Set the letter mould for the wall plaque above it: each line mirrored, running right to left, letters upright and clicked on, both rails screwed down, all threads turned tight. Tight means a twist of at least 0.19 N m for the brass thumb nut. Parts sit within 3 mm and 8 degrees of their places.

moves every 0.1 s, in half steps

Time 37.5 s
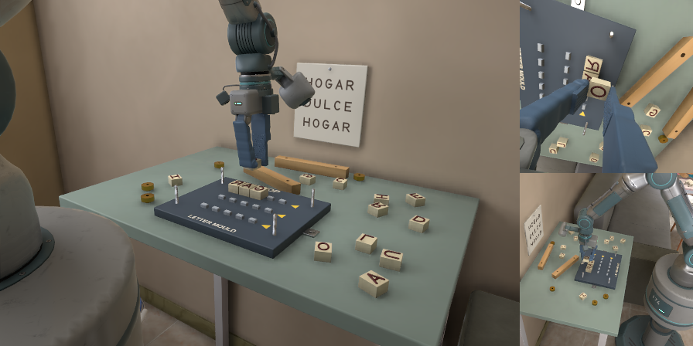C519 R501561436507600495554500584028e459429385

R560526416
R539528442
R522520468
R506510486
hold
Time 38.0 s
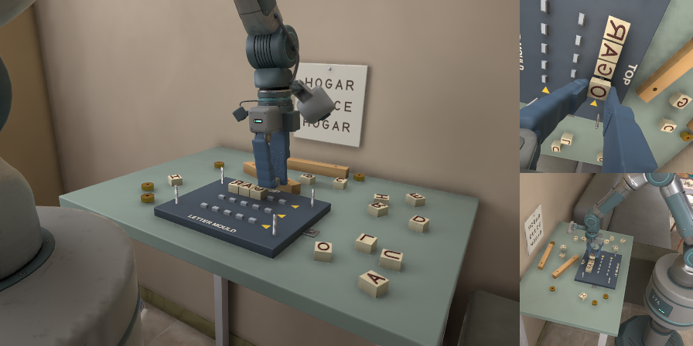C519 R508566426507600495554501584028e465430381

hold
hold
R500506497500502497500
R500516497499504496500
R500522497499502496500
R500520497
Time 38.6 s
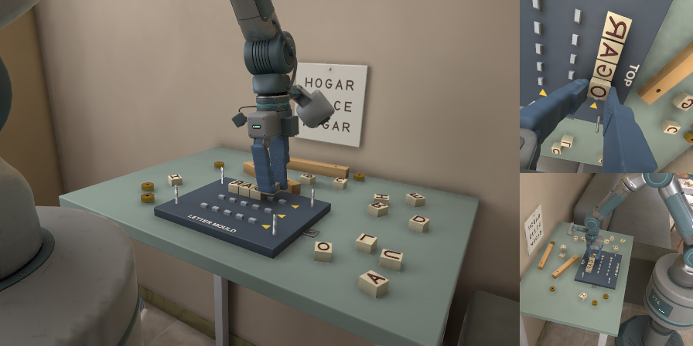C519 R509569426509599494555500584028e466431383

R500516497
R500516497
R499518499
R497522497
R497520497
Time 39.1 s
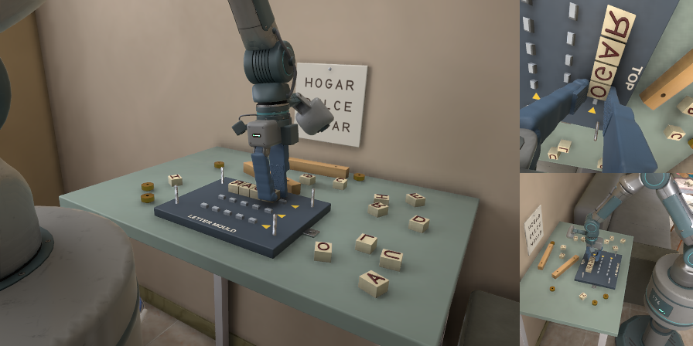C519 R509573426509599494555500584028e467433385

hold
R499506496
R499496496
R499492496
hold
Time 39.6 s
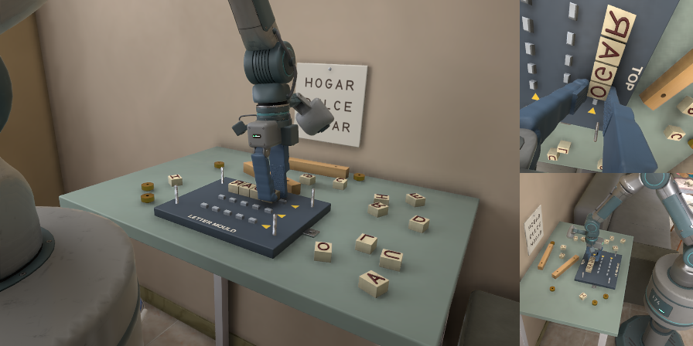C519 R509573426509599494555500584028e467433384

hold
R497496497500500500500
hold
hold
hold
R499498499
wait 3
R499498499500500500510
R499498499500500500509
hold
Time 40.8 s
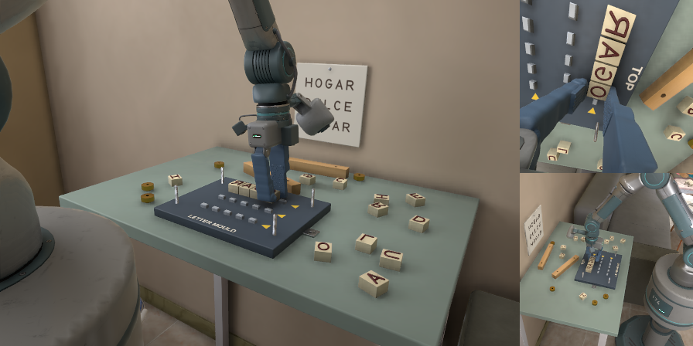C519 R509573426509599494555500584037e467433384

hold
hold
R503486497499494499500
R507468499497486500500
R524454502497464503500
R545448503497436506500
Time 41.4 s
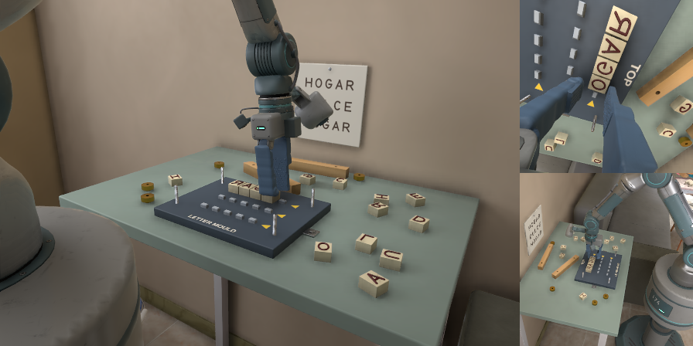C519 R511568426509599494545501590037e466431382

R571460506497416508500
R592478508497408508500
R605494510498404510500
R609498508498402510500
R609498508500402508500
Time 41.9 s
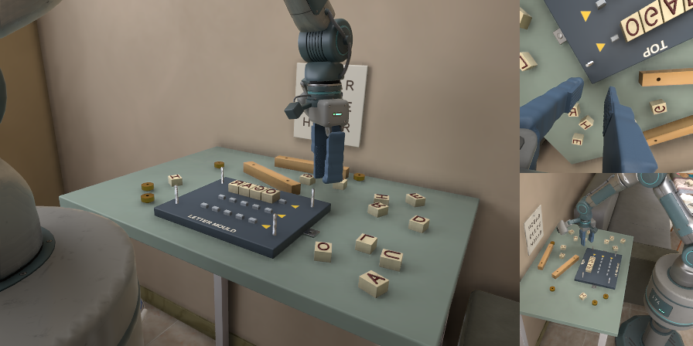C519 R534563429504600497467505594037e478438381

R606500508500402506500
R595508508501402504500
R579522506504404504500
R554528503503422503500
R531524500501450501500
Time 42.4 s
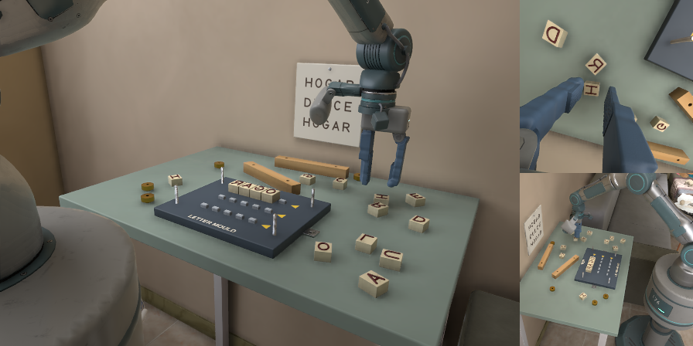C519 R556567431500600500409500541037e492452382

R511512500500474500500
hold
R499498499501498499500
hold
hold
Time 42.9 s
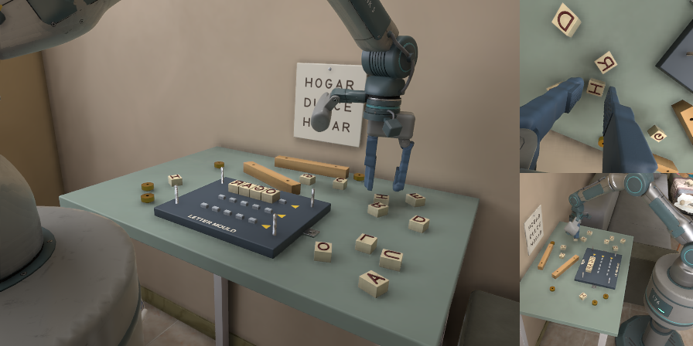C519 R558569432500600500405500530037e493454383

R501506496500502500500
R501516493
R500526494
R500528497
R499526499
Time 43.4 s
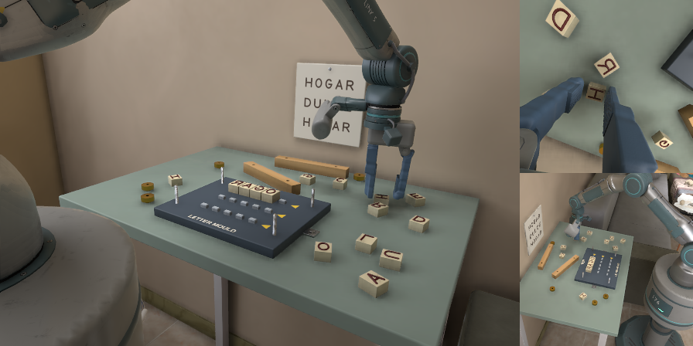C519 R558574431500600500405500531037e495457383

R500518497
R500510497
R500504497
hold
hold
R499496499500500500479
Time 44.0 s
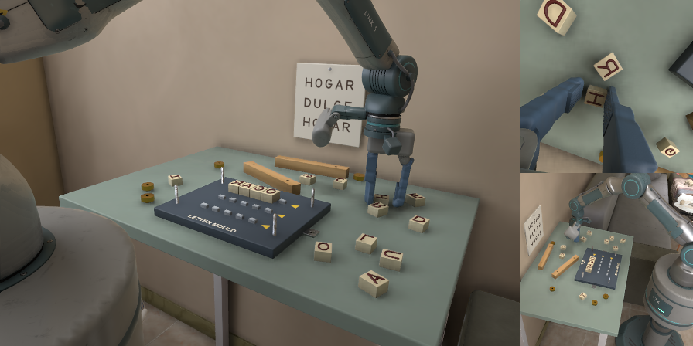C519 R558577431500600500405500531037e496459384

hold
hold
hold
hold
hold
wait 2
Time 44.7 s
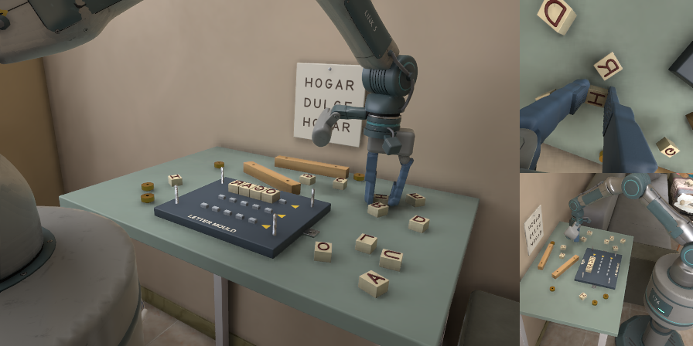C519 R558577431500600500405500531028e496459384

R490482496501494499500
R477464491501484499500
R448434484500462500500
R420416475500440500500
R393424468500422500500
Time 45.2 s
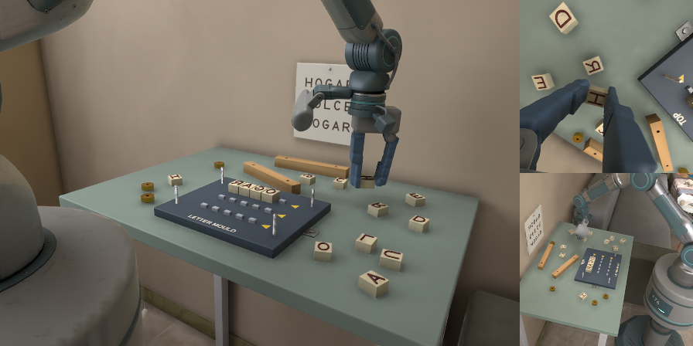C519 R547565428501600501400501500028e488446380

R379450462499410501500
R373478462497404503500
R375494463497404503500
R383514466499410501500
R400526469499422501500
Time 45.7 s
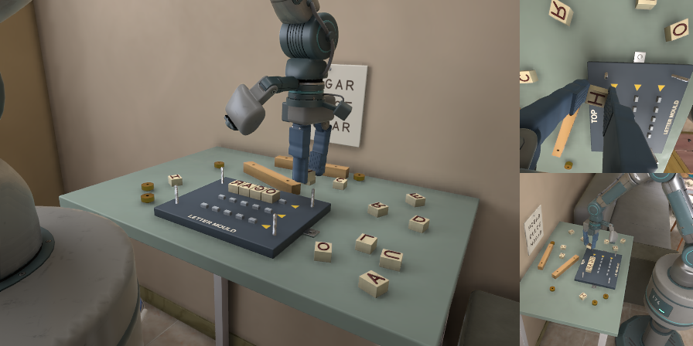C519 R517562419501600500430501428028e471429374

R431528478499446501500
R462520487499470501500
R485510493
R494502497501496501500
hold
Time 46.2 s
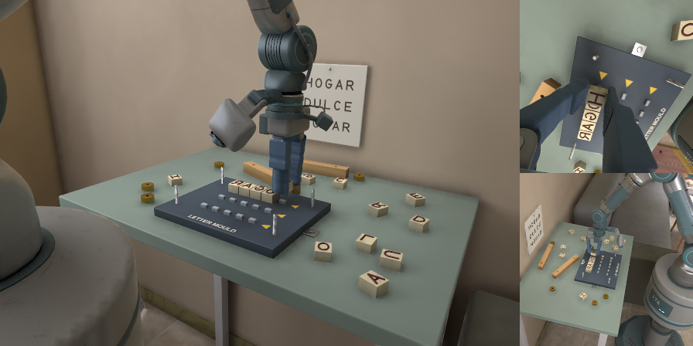C519 R510566417500600500446500416028e468428375

R497496497500500500500
hold
hold
hold
R500508497
R500516497
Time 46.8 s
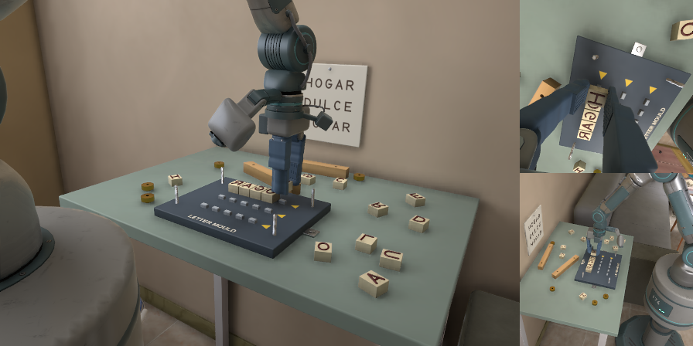C519 R509567417500600500446500416028e468428375

R499522499499500501500
R499518499
R499516499
R499514499
R499518499
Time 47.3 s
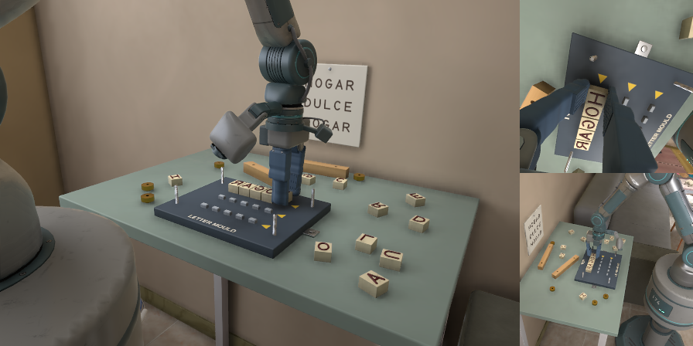C519 R509572417499600499446498416028e471431377

R500522497
R500518497
R500516497
R500506497
R499494499
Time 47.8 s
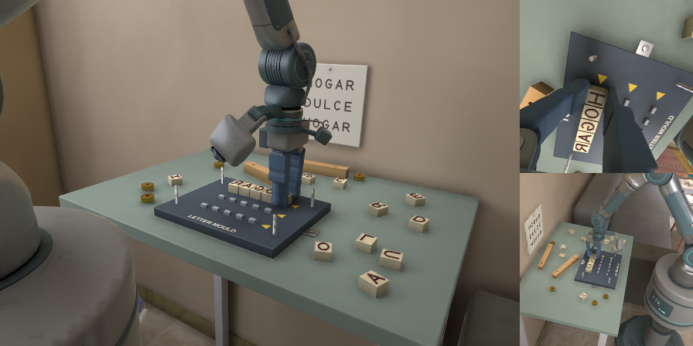C519 R510573417499600499446499416028e471432378

R499492499
hold
hold
R497496497
hold
hold
R497496497500500500500
R499498499
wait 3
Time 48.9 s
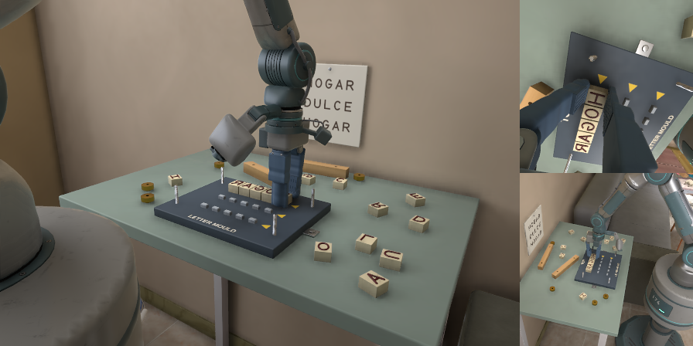C519 R509573417499600498446498416028e471431378

R499498499500500500510
R499498499500500500509
hold
hold
R499492499
R499478496
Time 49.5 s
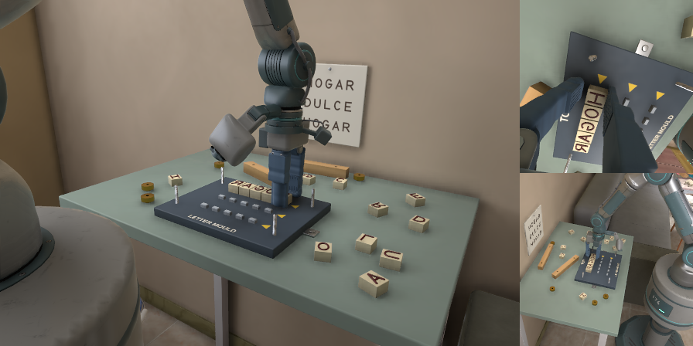C519 R509573417499600498446498416037e471431378

R504458490
R519436473501502499500
R537430455501504499500
R560450430
R577478413
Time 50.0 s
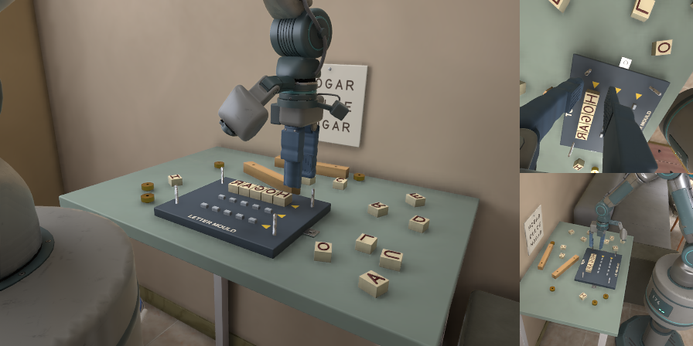C519 R516560409500600499445500417037e469425368

R587498403500500500500
R587508403500498500500
R582530409
R570546420500502497500
R549544444
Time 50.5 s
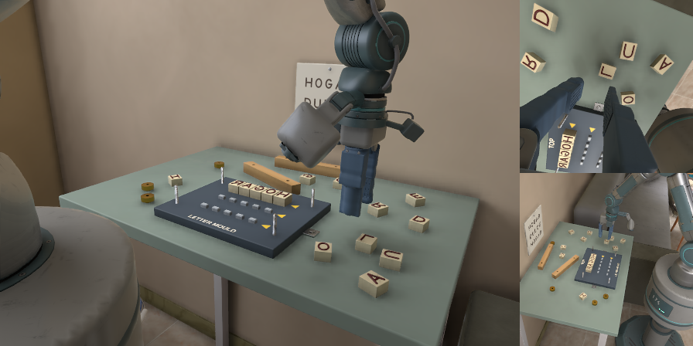C519 R537565387499600500445500416037e482429359

R524528468
R509512489499500499500
R501504496
hold
hold
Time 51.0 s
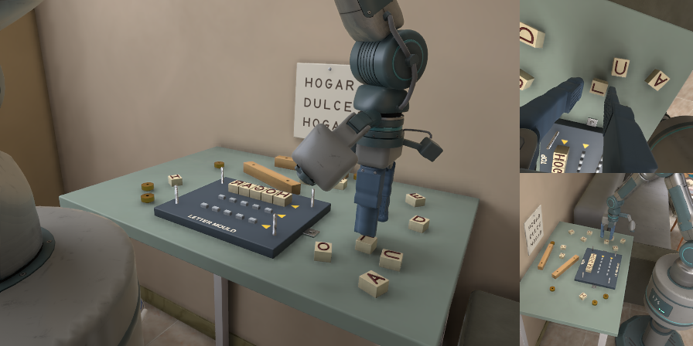C519 R541569383500600500444500417037e485432358

R499500499
R496508499
R494518497
R496526496500502500500
R499528496
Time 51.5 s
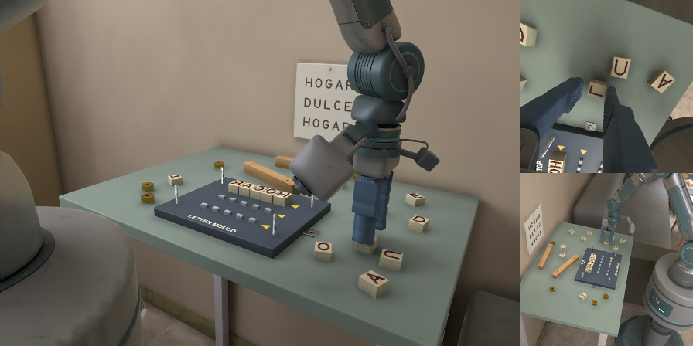C519 R541573382500600500444500417037e487433358

R499526499
R499520499
R500510500
R499504499
hold
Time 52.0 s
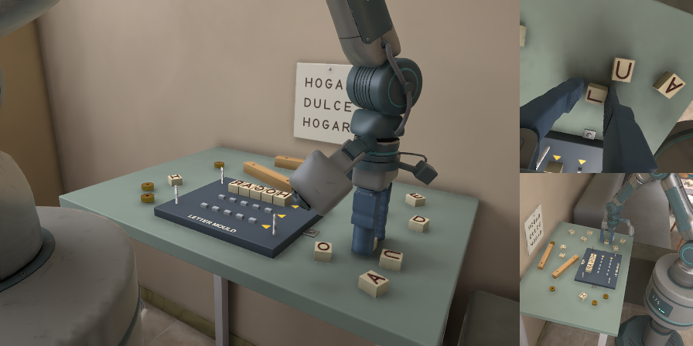C519 R541578382500600500444500417037e490436360

hold
R499496499500500500479
hold
hold
R499498499
hold
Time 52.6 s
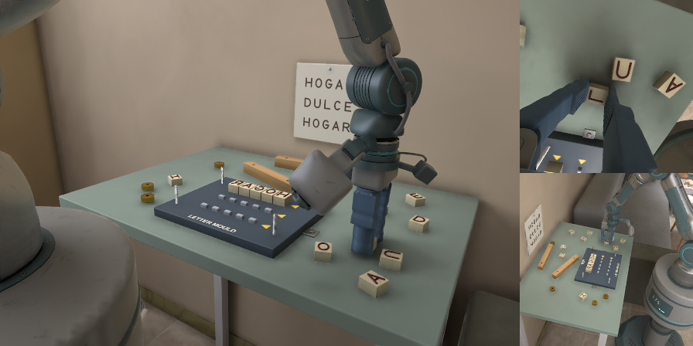C519 R541577382500600499444499417028e490436360

hold
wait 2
R499484499500510500500
R496466501500524500500
R490438507501550499500
R481424513501576499500
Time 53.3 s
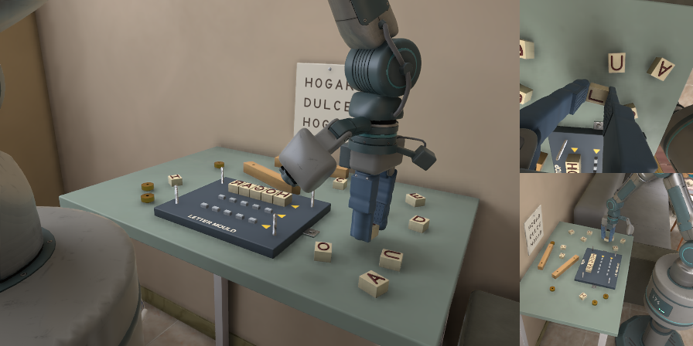C519 R540569384501600500425500434028e486433359

R470438521500592500500
R459468529501598501500
R450490540501596501500
R442496546501594501500
R434498550500592500500
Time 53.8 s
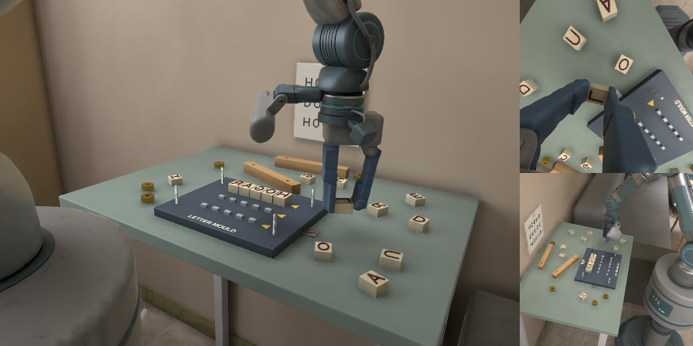C519 R528563393500600499401500511028e476426361

R432496553500592500500
R430496554501590501500
R430498554503590500500
R432498553503590500500
R432498553503590500500
